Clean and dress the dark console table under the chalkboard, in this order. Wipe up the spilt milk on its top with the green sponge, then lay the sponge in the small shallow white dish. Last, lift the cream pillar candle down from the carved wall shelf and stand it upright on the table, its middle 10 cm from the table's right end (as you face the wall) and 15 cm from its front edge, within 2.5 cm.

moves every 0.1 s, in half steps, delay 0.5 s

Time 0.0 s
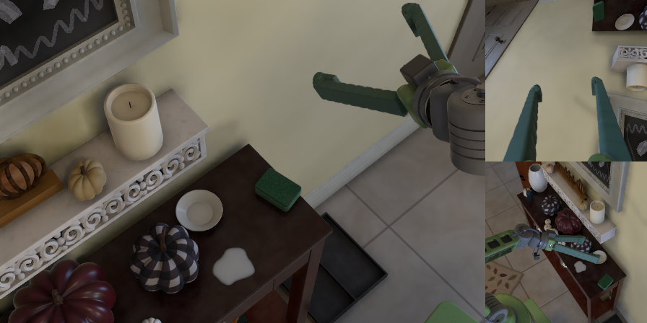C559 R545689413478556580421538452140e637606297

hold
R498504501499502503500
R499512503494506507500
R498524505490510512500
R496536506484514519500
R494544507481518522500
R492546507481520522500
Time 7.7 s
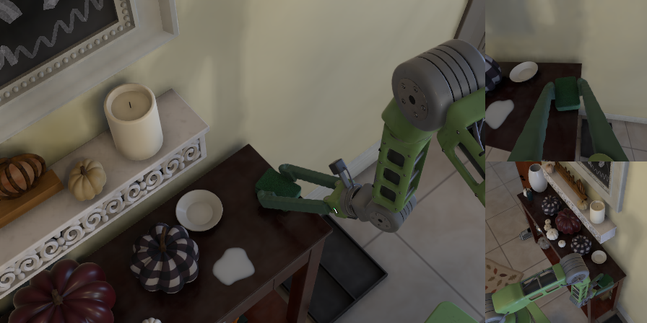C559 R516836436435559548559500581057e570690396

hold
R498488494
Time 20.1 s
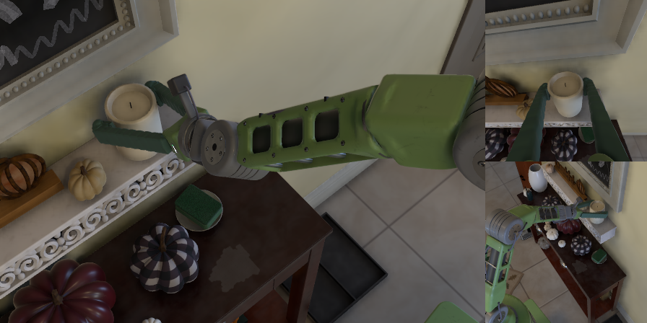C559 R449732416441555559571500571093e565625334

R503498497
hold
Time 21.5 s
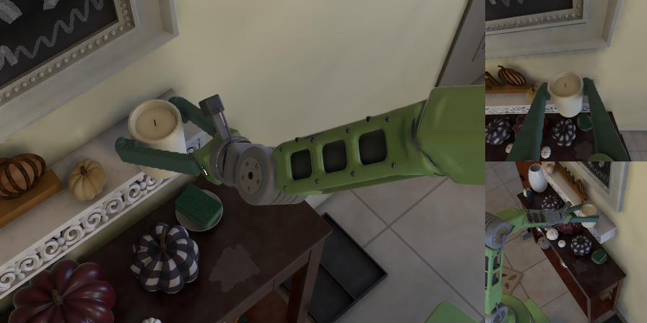C559 R464729402441554559571500571093e577617326

R547590544
R546588547
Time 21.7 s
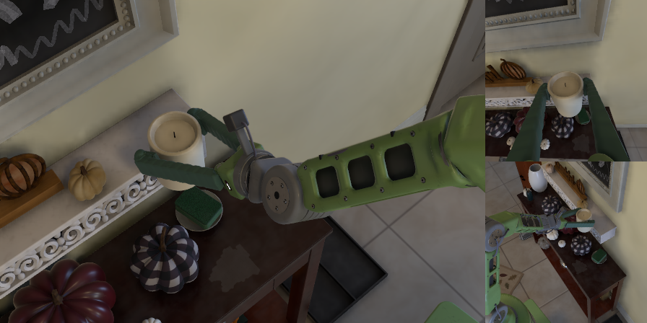C559 R473732398441554559571500571093e581615324

R546588547
R545588545499502498500
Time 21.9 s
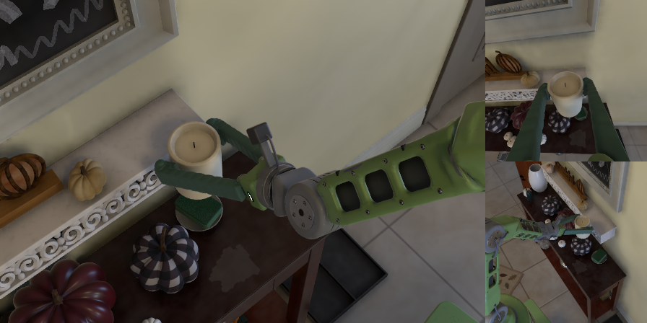C559 R479740399441554559571500571093e579616327

R545588545
R545588545
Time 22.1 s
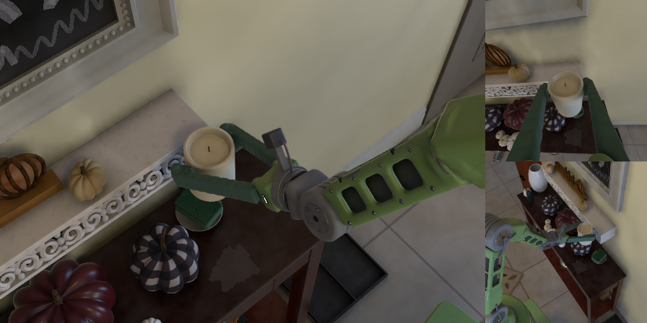C559 R484750404440554559571500571093e574620333

R543588546
R540590543
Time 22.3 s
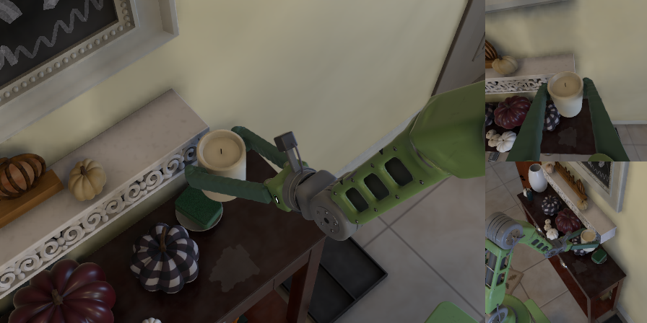C559 R489760410441555559571500571093e569626341

R535594536
R523600527
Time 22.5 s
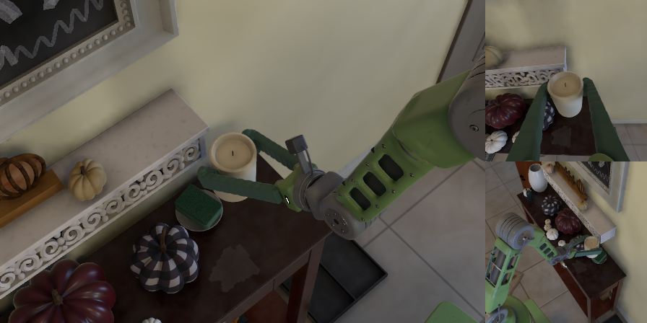C559 R494770414441554559571500571093e565632349

R514602520
R504598511
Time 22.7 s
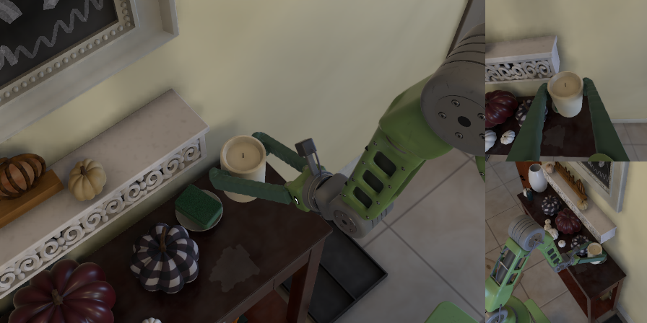C559 R498780420441554559571500571093e562640358

R500590506
R499568503
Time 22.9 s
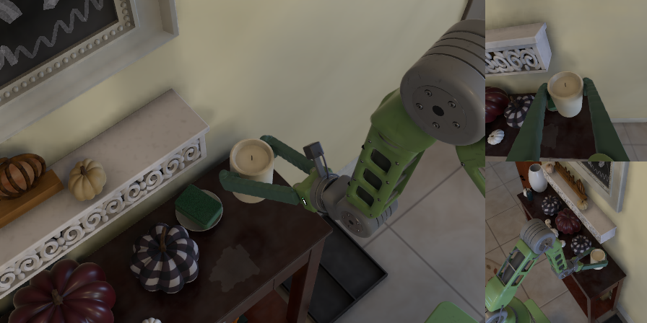C559 R502791424441555559571500571093e559650367

R500546500
R502526499
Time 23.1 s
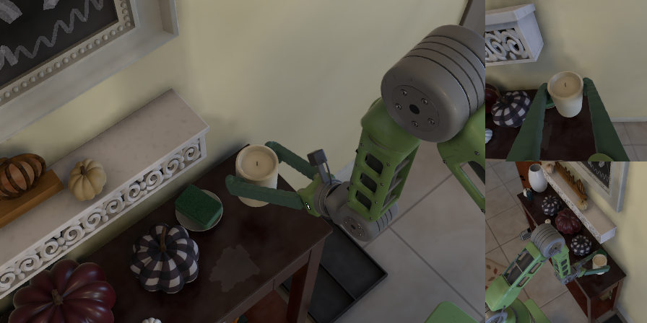C559 R503802426441554560571500570093e556661373

R501518497
R501516497
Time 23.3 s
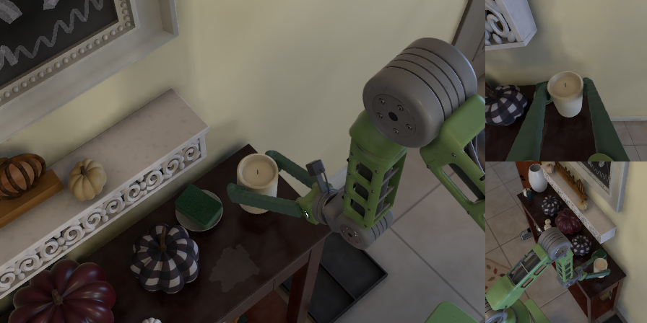C559 R503813427441554560571500570093e553671377

R500514500
R500506500
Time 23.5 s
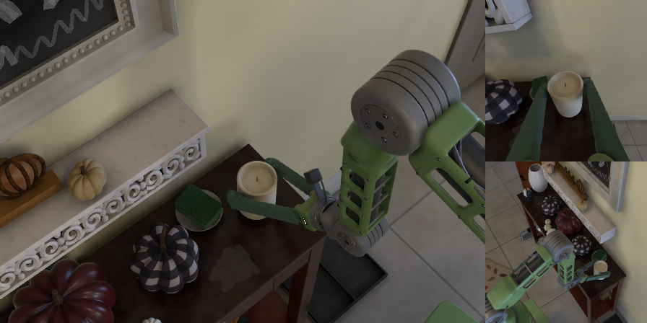C559 R503819428441555560571500570093e552677378

R502506499
hold
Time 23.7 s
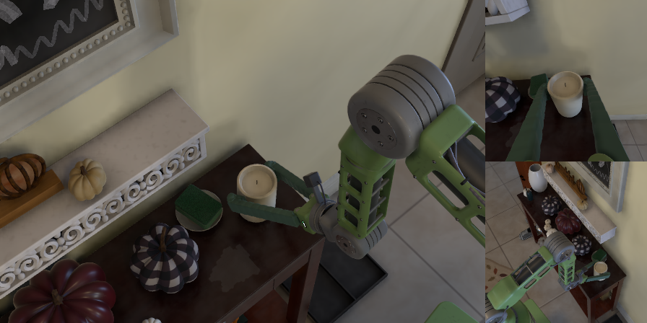C559 R503821428441555560571500570093e551679379

hold
R500498500
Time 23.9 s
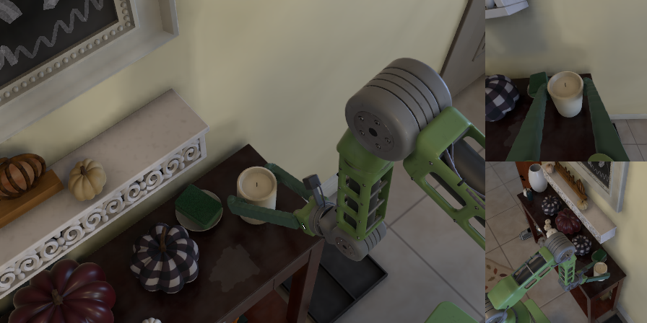C559 R503822428441555560571500570093e551681379

hold
hold
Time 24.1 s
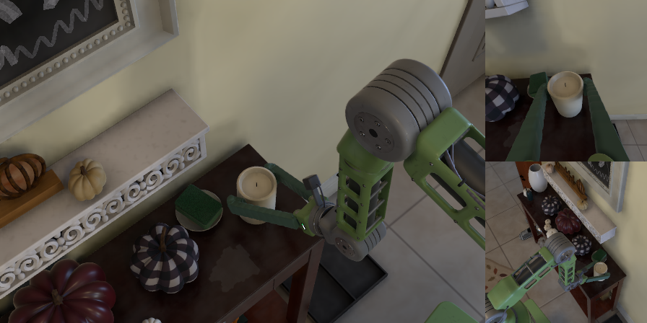C559 R503822428441555560571500570093e551681379

hold
hold
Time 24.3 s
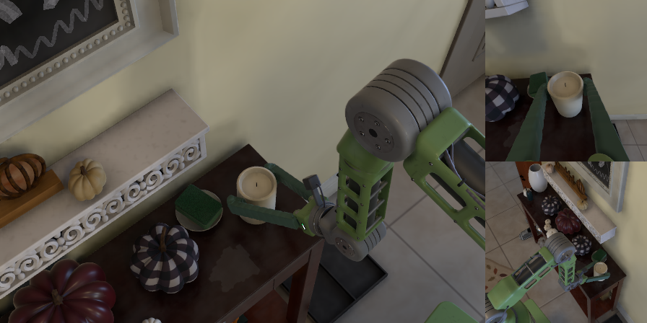C559 R503822428441555560571500570093e551681379

hold
hold
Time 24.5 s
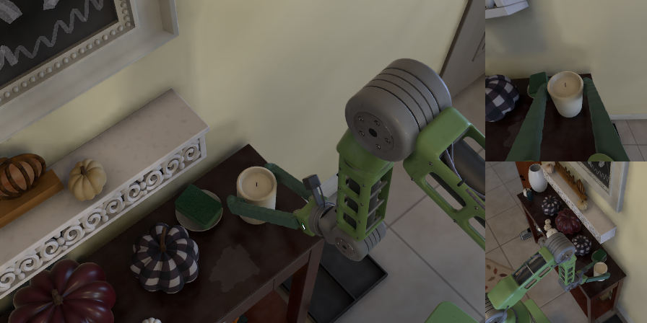C559 R503822428441555560571500570093e551681379

hold
R500500500500500500523
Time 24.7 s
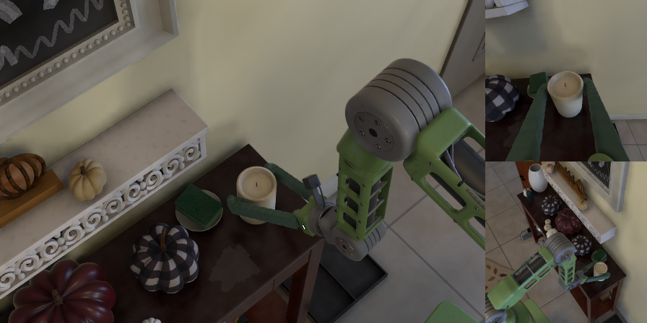C559 R503822428441555560571500570093e551681379

hold
hold
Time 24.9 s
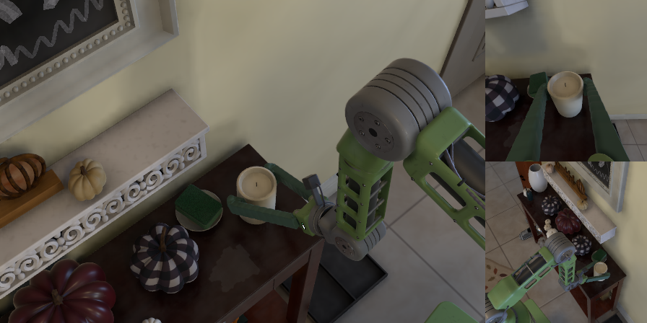C559 R503822428441555560571500570093e551681379

hold
hold
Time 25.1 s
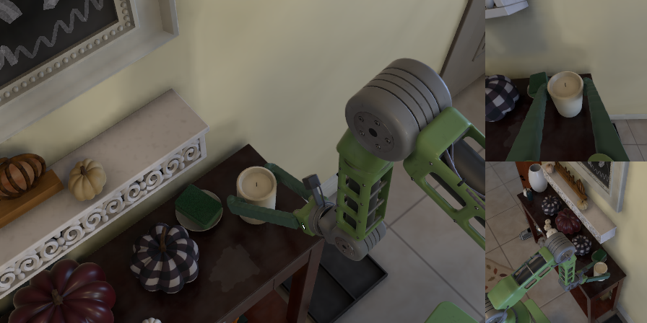C559 R503822428441555560571500570093e551681379

hold
R503500497
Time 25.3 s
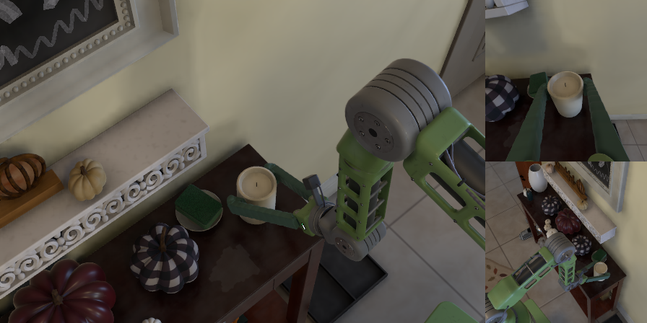C559 R503822428441555560571500570094e551681379

R509496490
R519488482
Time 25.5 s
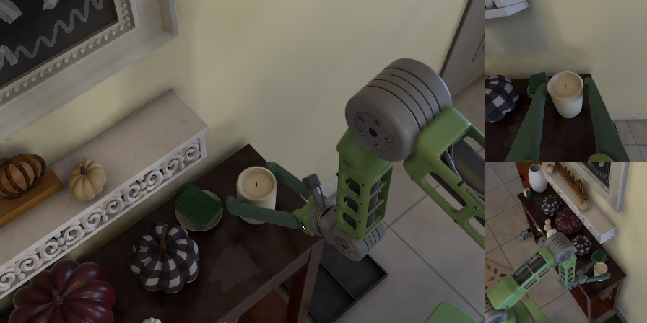C559 R503822428441555560571500570109e551681379

R530474471
R541462461
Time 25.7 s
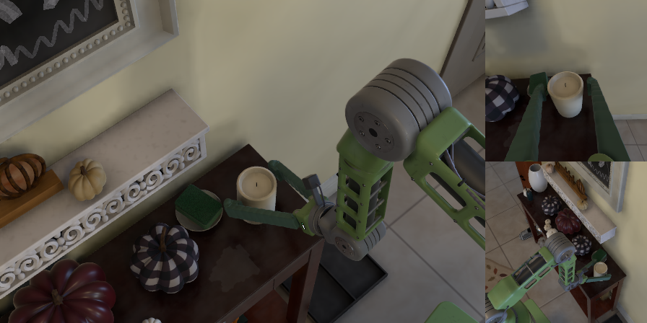C559 R503822428441555560571500570116e551681379

R548454452
R550450451
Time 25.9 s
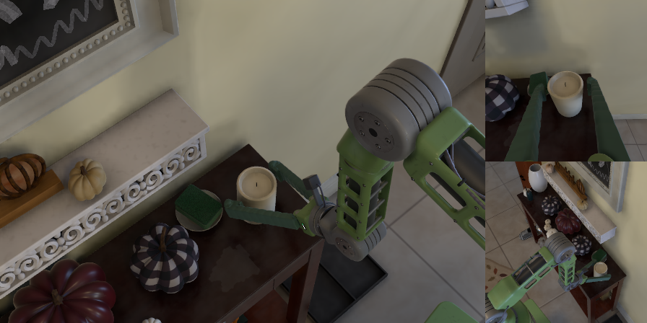C559 R504822427441555560571500570116e551680379

R545454455
R539462462
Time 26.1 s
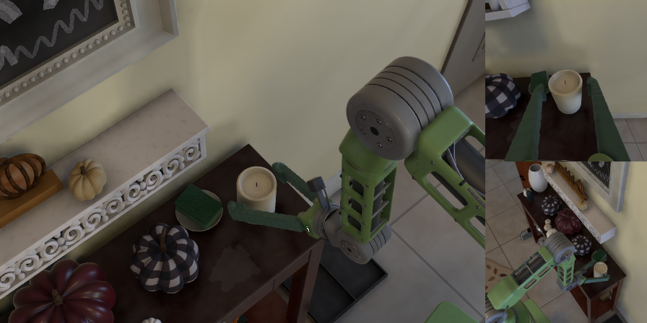C559 R507819424441555560571500570116e552678378

R528472472
R515482483
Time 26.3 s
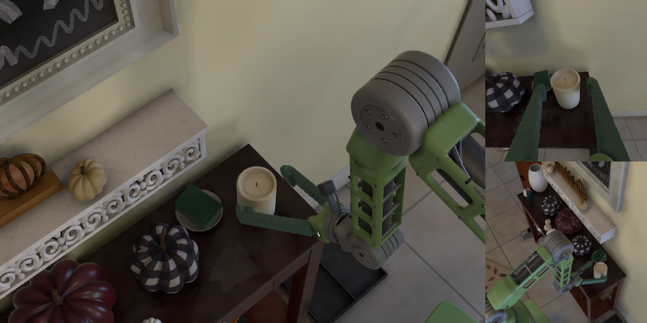C559 R512814418441555560571500570116e553673377

R507494491
R501498497
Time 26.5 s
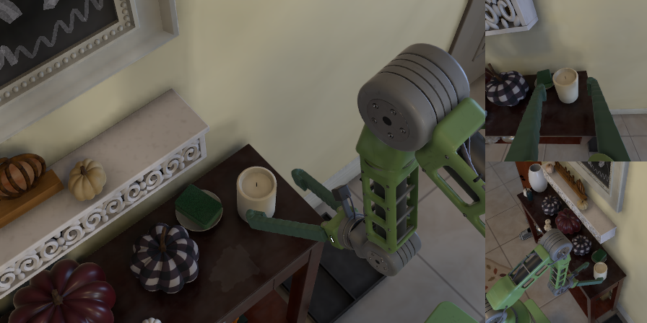C559 R517809413441555560571500570116e554668376

hold
hold
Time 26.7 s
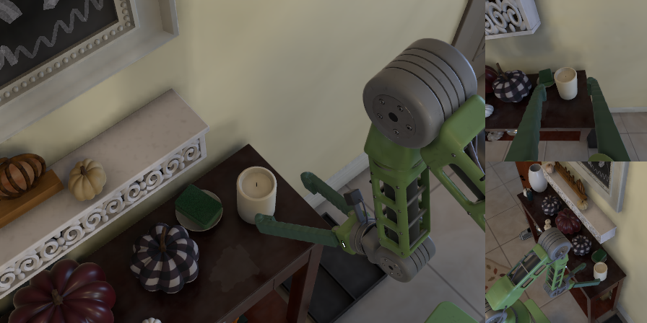C559 R521806410441555560571500570116e555666375

hold
hold
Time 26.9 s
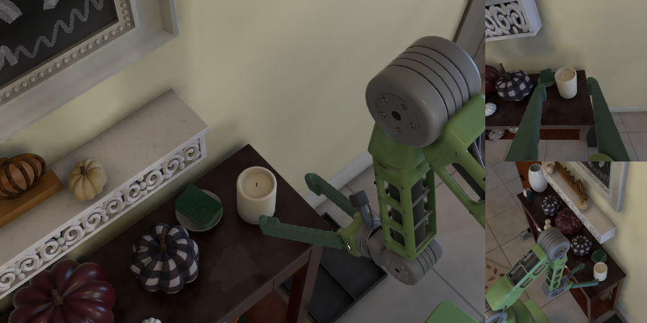C559 R522805409441555560571500570116e555665375

hold
hold
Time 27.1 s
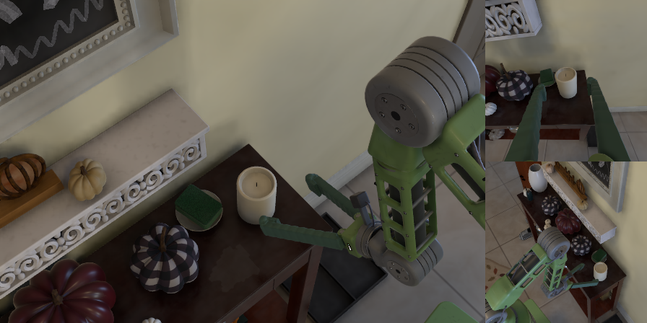C559 R521805409441555560571500570116e555665375

hold
hold
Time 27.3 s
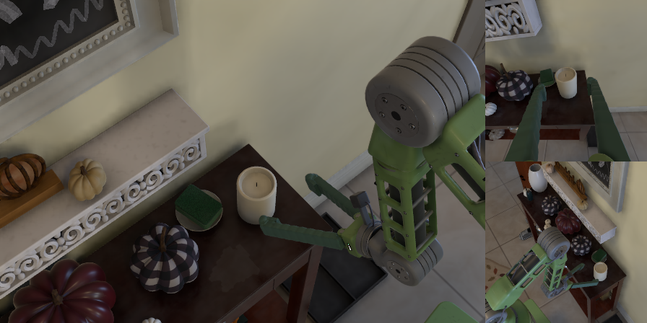C559 R521805409441555560571500570116e555665375

hold
hold
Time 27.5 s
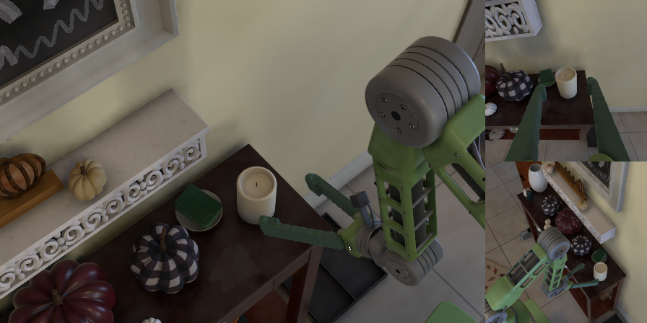C559 R521805409441555560571500570116e555665375

hold
hold
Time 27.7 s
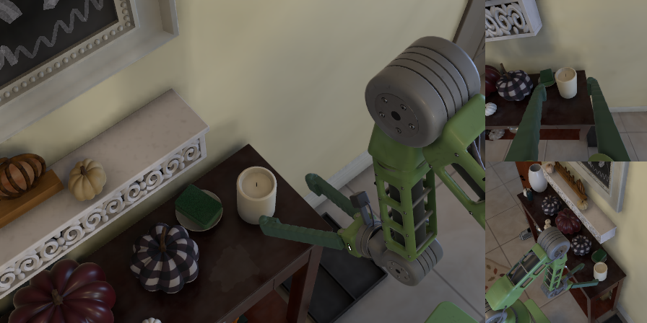C559 R521805409441555560571500570116e555665375

hold
hold
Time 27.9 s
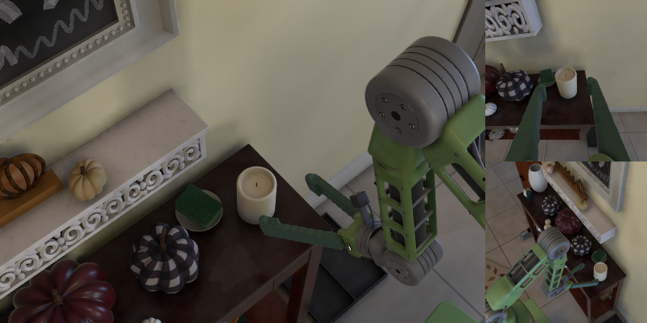C559 R521805409441555560571500570116e555665375

hold
hold
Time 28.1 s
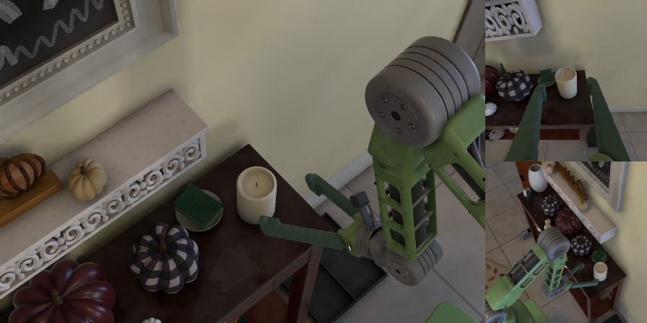C559 R521805409441555560571500570116e555665375

hold
hold
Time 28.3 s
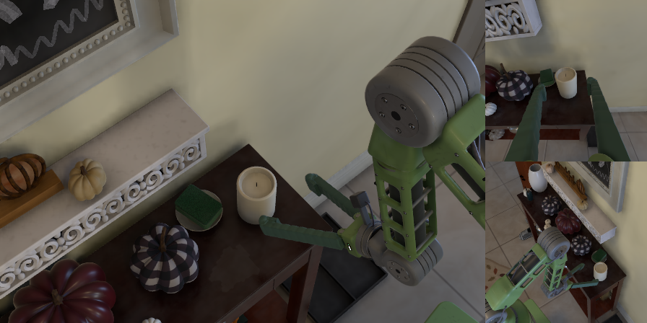C559 R521805409441555560571500570116e555665375

done
